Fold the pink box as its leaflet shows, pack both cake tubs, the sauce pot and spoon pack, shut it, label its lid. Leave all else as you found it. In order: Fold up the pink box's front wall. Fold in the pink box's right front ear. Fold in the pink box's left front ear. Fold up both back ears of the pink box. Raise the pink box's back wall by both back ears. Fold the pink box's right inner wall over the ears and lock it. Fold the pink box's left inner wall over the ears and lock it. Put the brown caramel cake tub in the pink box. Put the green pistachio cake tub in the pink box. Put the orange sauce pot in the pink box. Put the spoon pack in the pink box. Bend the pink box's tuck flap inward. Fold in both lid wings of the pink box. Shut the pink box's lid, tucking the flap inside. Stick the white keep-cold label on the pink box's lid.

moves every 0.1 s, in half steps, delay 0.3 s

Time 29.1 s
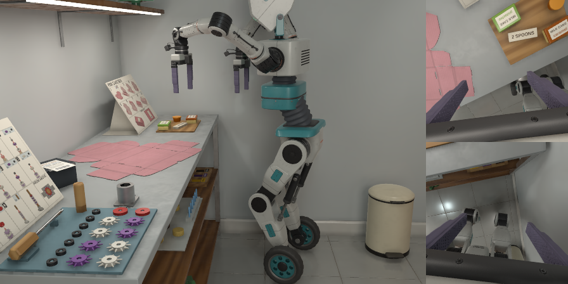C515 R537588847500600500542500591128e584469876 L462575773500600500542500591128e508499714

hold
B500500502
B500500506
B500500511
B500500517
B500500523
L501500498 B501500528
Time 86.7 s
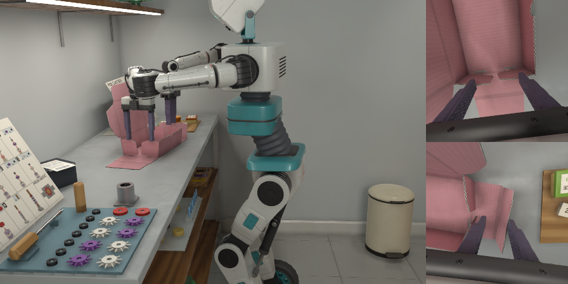C515 R446611755496600492530509595047e511534799 L423611678499600501596501471092e444546605

R510456545488500504500e549492528
R517484560488500504500e559506531
R520506574486500503500e559516530
R522522577486500503500e559518525
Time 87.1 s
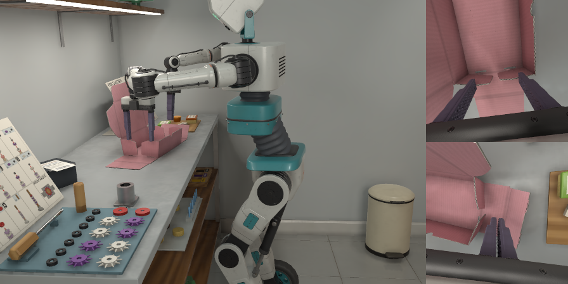C515 R447605755493598480529521593004e516533802 L423611678499600501596502471091e444546605

R518540565488500504500
R513558548489500502500
R507574531489500502500
R502580518490500503500
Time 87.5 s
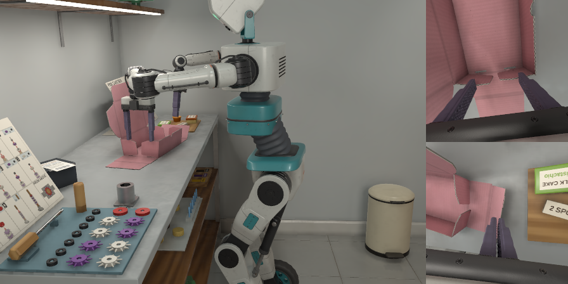C515 R452607771490595470529531591004e529536809 L423611678499600501596501471091e444546605

R499552508
R499518504
R497502501
R498502499500500500500
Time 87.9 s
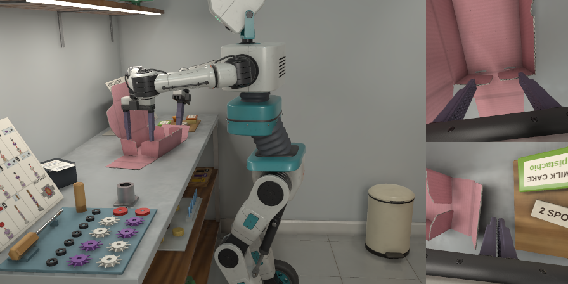C515 R454622777489592463528539588004e534543810 L423611678499600501596501471091e444546605

R496502494
R490502475
R484500453500500500507
R481494445501500503500e479492494
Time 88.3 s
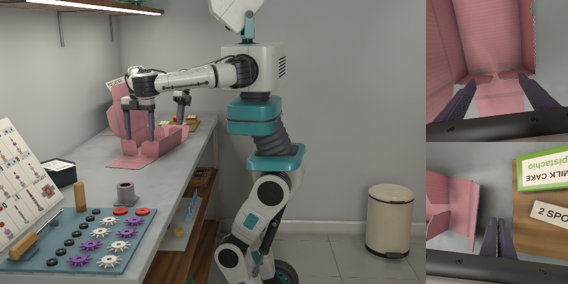C515 R454623777488592463528539588004e534544810 L423611678499600501596501471091e444546605

R480486447502500505533
R484470457505500508500
R486458464508500514540
R484456464509500516530
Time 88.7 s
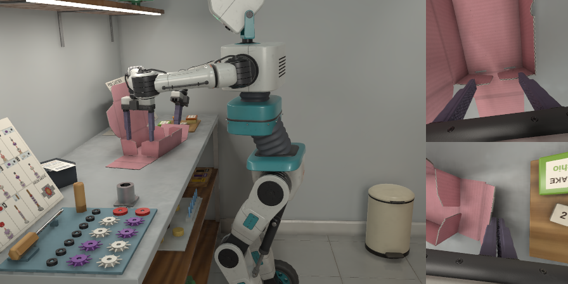C515 R451621768487592463527539588004e531543809 L423611678499600501596501471091e444546605

R483460461511500515517
R482468457511502515500
R479476449510502513500
R479488444511502511500e465482486
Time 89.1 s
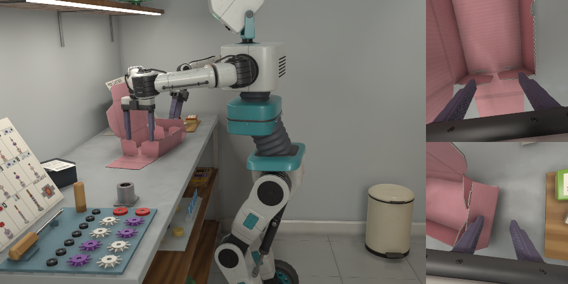C515 R448612759476592470523535591062e531540809 L423611678499600501596501471091e444546605

R479494449511500511500
R486500469506500507500
R495502490501500503500
hold
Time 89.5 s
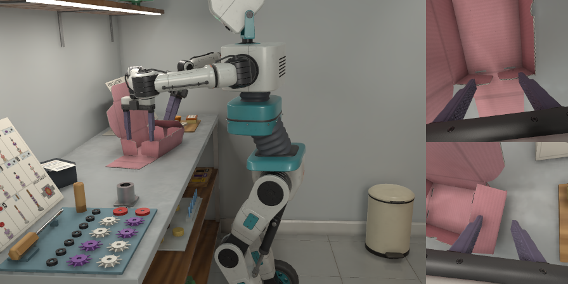C515 R444607748466592479521529593062e527536808 L423611678499600501596501471091e444546605

hold
hold
hold
R492508486497498503497
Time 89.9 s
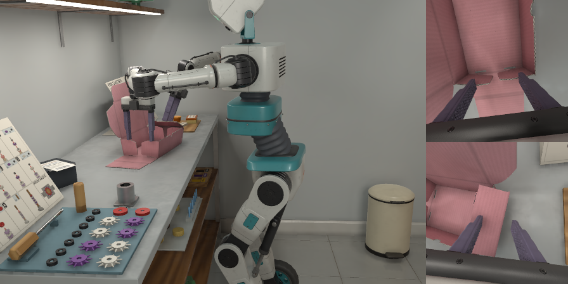C515 R443607746464591481521528594062e524535806 L423611678499600501596501471091e444546605

R488512470495498507494
R487512461495498509500
R490512460495496509490
R493512457495496509500
R498512456495496509500 L503530497499500497480
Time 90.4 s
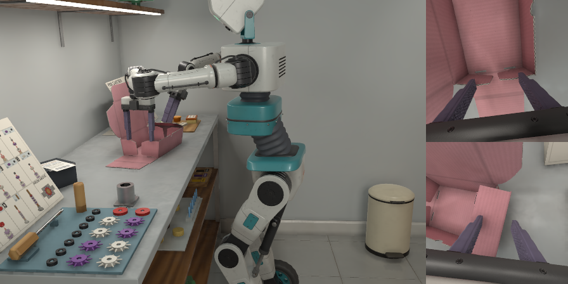C515 R442608742461590479519531593059e523537806 L423611678499600501596501471091e444546605

R501510470496498505500 L501534496499502497500
L501536496
L500538496
R497506497503500499497
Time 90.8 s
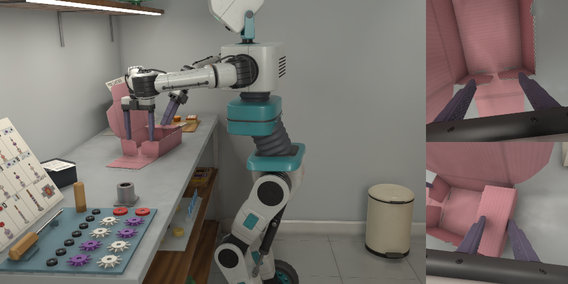C515 R441610733456586474515535592049e521539805 L423611678499600501596501471091e444546605

R500518496522508498500 L501528496
R502530494542518497490e418484451
R503538497546520498500e409490437
R507548494536516497489e421504437
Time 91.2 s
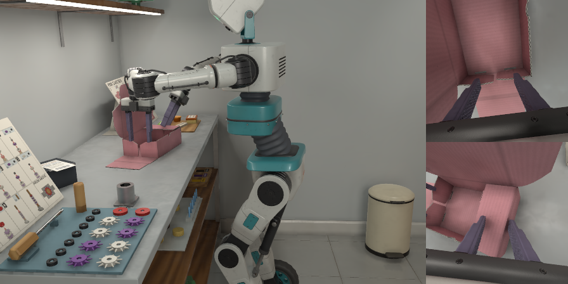C515 R441610732455586475515535593049e520540805 L423612678499600501595501470071e444547606

R504554500520510497500
R503554499507504498490
R503538503501500498489
R502526501498498495490
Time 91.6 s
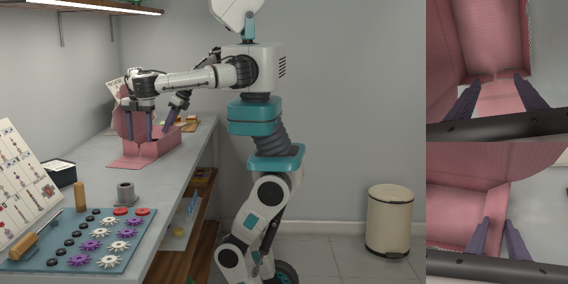C515 R443616734454588511529504596031e503538793 L423612678500600500595500470071e444547606

R503520503498498495490
R502516501497498497491 L503520497500500500490
R503514503497498497491 L512484502500500504500
R502512505499498497493 L524446511503494508478
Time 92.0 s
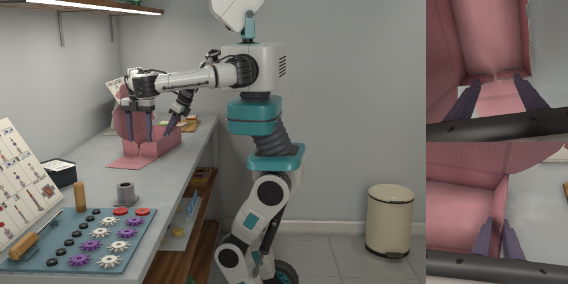C515 R443621735454587516531499595019e501540791 L423612678500600500595500470071e444547606

R502510505499500497494 L523442528508472507500e498468499
R503510503500500496495 L522468537511450500487e497486514
R503510503500500496495 L518490543511436494500e496504520
L516498547514432492488e497506518
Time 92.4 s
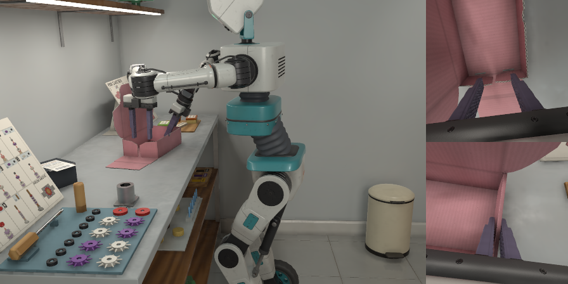C515 R444622735454588514530500595011e502541792 L426607679497600502596503471049e444544605

L518500548514430492500
L519498546514430492487
L516498547514430492500
L514498546514432492489
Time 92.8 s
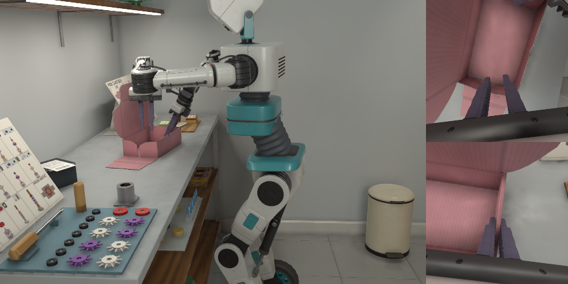C515 R444622736454588514530500595009e502541792 L430602688497600509599502516024e444543608

L512500552514436492500
L508502561513440490500
L503504581513452484500e499508558
L496508597512464479500e503512570
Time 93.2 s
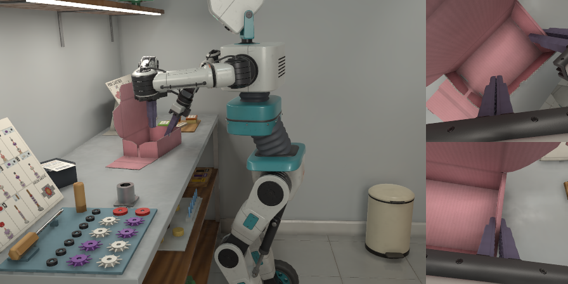C515 R444622736454588514530500595008e502541792 L434602699495598517576493564000e443545613

L493510607513472477500e507514580
L494512609513478477500
L497520595511484483500
L500528573508488490500
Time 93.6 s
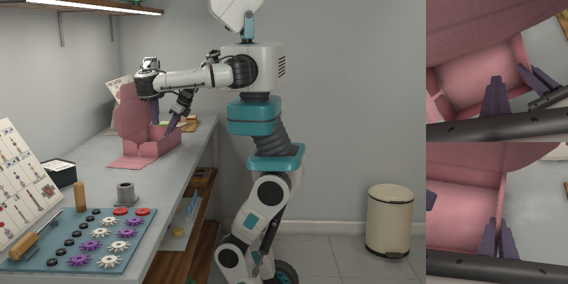C515 R444622736454588515530500595008e502541792 L435602716499597524546479586000e443548625

L500520539506494496500
L499508513
hold
hold
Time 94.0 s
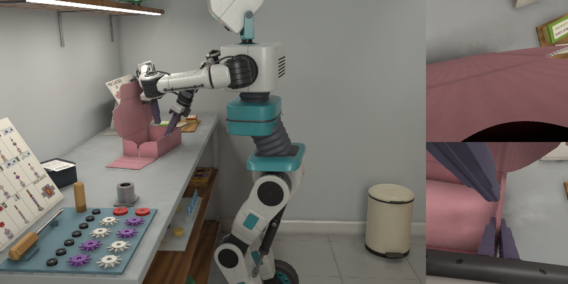C515 R444622736454588514530500595008e502541792 L434607736509594532530467590000e447551642

R502508501499500497504 L498518499
R502510501 L498536499
R502516501 L500540500
R502524501 L500542500
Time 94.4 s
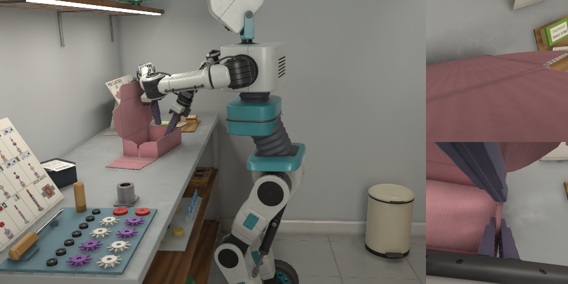C515 R444622736454588514530500595008e502541792 L434607738509594533529466589000e447552643

R502530501 L500544500
R502538501499500497504 L500544500
R502542501499500497504
R502544501
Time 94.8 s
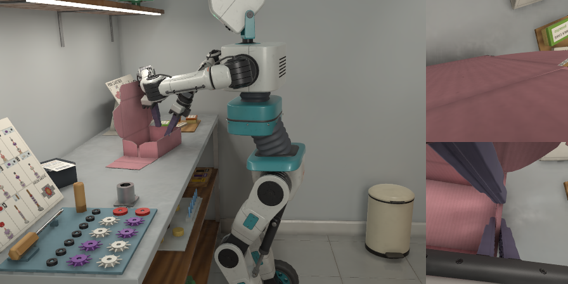C515 R444622736454588515531500595009e502541792 L434610738509593535529464589000e448554643

R502536501
hold
hold
L500542500
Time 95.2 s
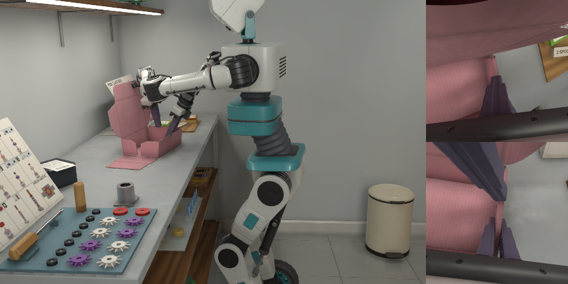C515 R444625736454587515530500595009e502543792 L434610738509593535529464588000e447554643

hold
hold
hold
hold
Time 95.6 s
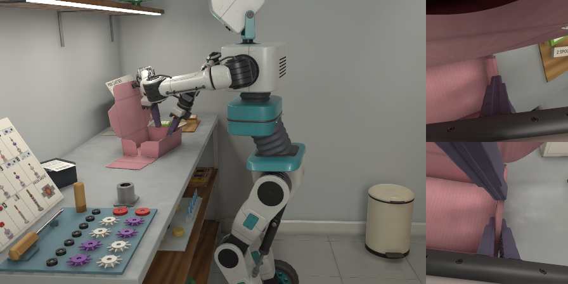C515 R444626736454587515531500595009e502544792 L434610738509593535529464588000e447555643

R501512503e497494497 L500514500
R501502503500500496510 L500490500
R501500503 L499480497
R501500503499500497500 L500478496
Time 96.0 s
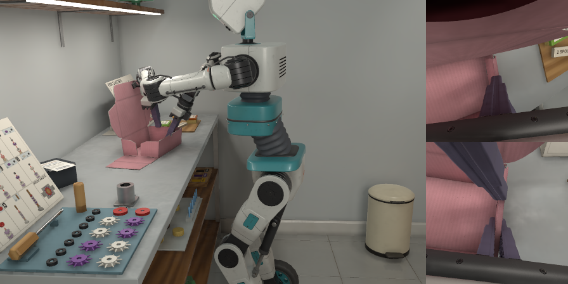C515 R444626736454587515531500595009e502544792 L434610738509593535529464588000e447555643

L498486493
L498488495
hold
hold
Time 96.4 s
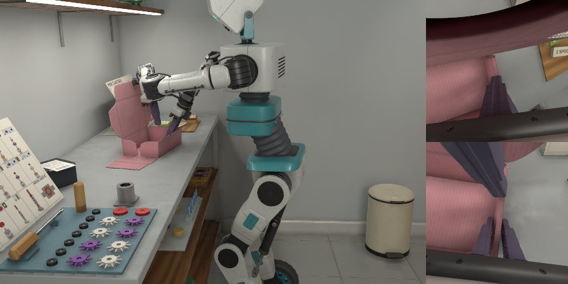C515 R444626736455588514530500595019e502542792 L434607737509594533529466589000e447552643

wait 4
R502500501
hold
hold
hold
